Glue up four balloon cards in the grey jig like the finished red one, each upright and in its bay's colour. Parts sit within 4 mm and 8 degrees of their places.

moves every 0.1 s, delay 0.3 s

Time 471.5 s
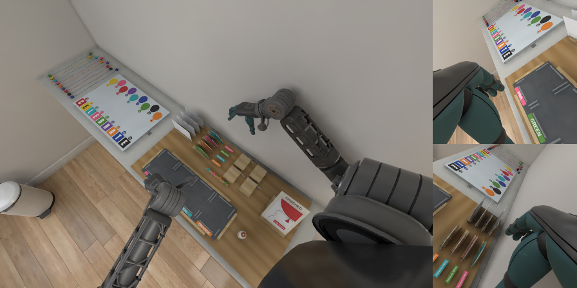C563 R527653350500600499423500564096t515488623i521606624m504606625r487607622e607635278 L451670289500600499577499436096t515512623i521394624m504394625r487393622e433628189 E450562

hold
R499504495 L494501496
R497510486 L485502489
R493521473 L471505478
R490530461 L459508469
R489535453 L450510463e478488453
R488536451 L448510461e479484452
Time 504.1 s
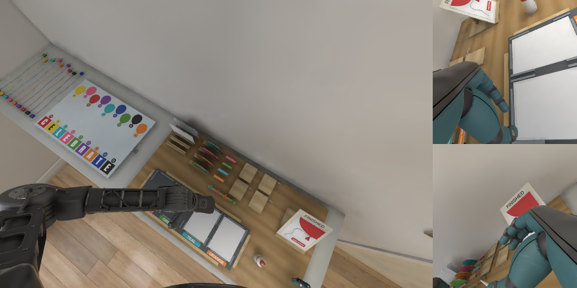C569 R561680185429513569570500572058t515510624i524583626m506583625r490540566e619604161 L485697257486599506402486510012t515473623i515435625m507457573r490460565e386611252 E503569

L481487556500479497500t500501500i500498500m500500501r500500501
L481487556500479497500t500501500r500500501
L481486555501480497500
L481487554501480498500
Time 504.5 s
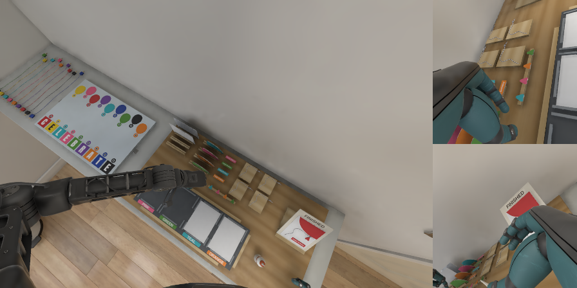C569 R561680185429513569570500572058t515510624i524583626m506583625r490540566e619604161 L478691280489599503402490481010t515471624i515436625m507457573r490460565e380605252 E503569

L481487555501479498500
L482487556500479497500e503496508
L481486555501479497500e505496510
L481486555501479497500
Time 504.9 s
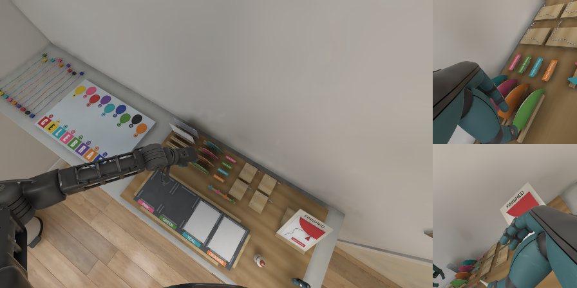C569 R561680185429513569570500572058t515510624i524583626m506583625r490540566e619604161 L471686302493600500412494454012t515472624i516434625m507457574r490460566e379602252 E503569

L482489552501480498500
L484493548500482498500
L488499535500487498500
L492505522501492499500
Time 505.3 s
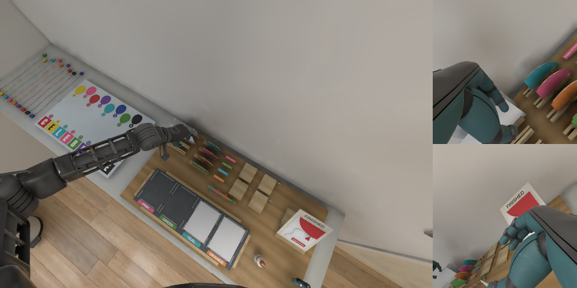C569 R561680185429513569570500572058t515510624i524583626m506583625r490540566e619604161 L463680325497600499429497429012t515472624i516434625m507457574r490460566e380601256 E503569

L496506510501496500500
hold
hold
hold
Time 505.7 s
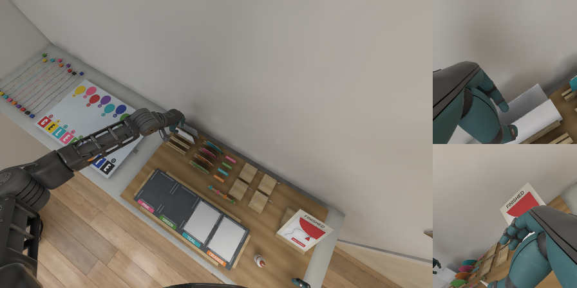C569 R561680185429513569570500572058t515510624i524583626m506583625r490540566e619604161 L458679340500600499444499417012t515472624i516434625m507457574r490460566e385602259 E503569

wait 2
L501509500t500496500i500503500
L501516500
L502518499i500504500
L501512500t500497500i500504500
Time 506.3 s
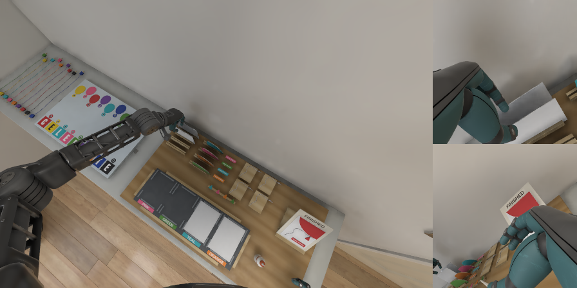C569 R561680185429513569570500572058t515510624i524583626m506583625r490540566e619604161 L458680341499600499445499416012t515472624i516434625m507457574r490460566e385603259 E503569

L500506501i500504500
Lt499498500i500504500
L500500500t499497500i500504500
Li501504500
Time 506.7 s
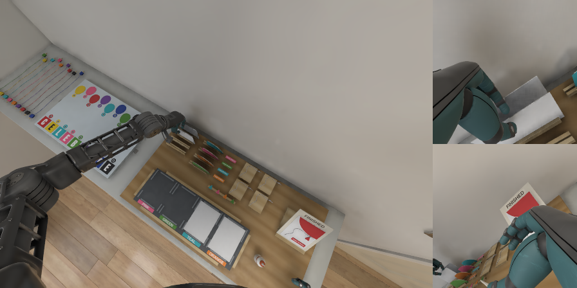C569 R561680185429513569570500572058t515510624i524583626m506583625r490540566e619604161 L458686341499600499445499416005t516468624i516439625m507457574r490460566e387605259 E503569

Lt500497500i500504500
Lt500497500i500504500
Lt500497501i500504500
Lt500497501i500504500
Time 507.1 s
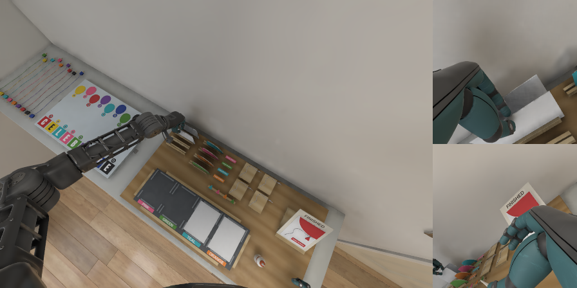C569 R561680185429513569570500572058t515510624i524583626m506583625r490540566e619604161 L458686341499600499445499416000t515465624i516444625m507457574r490460566e387605259 E503569

Lt500496500
Lt500497499
Lt501493497i501506498m500500498r500500498
Lm500500497r500500497
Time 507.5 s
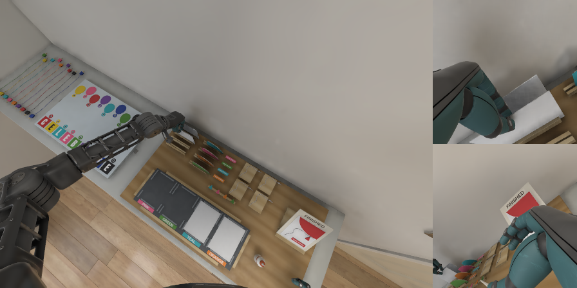C569 R561680185429513569570500572058t515510624i524583626m506583625r490540566e619604161 L458686341499600499445499416000t515462625i516447626m507457574r490460566e387605259 E503569

L500498499t501492498i501506498m500500497r500500497
L500488497m500500497r500500497
L499478492500501500500
L496475473499504502500m500500497r500499497e478484488
